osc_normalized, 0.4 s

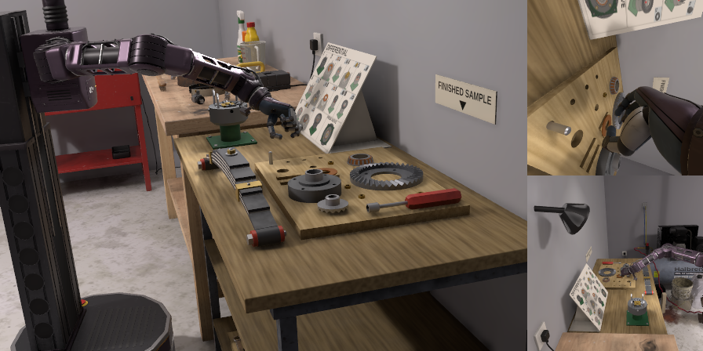R 662 -308 94, 6 -67 -74, 100 9 0, 11, tips 14 23 91, 15 56 92, 6 37 62, -8 34 56, -18 33 50. Base. Camera 539 -1907 514, 3 95 -31, 100 -6 -7

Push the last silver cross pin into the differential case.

[-0.001, 0.017, 0.006, 0.000, 0.000, 0.000, 0.72, 0.000, 0.000, 0.000, 0.000, 0.000, 0.000, 0.000, 0.000, 0.000, 0.000, 0.000, 0.000, 0.000, 0.000, 0.000, 0.056, 0.475, -0.157]
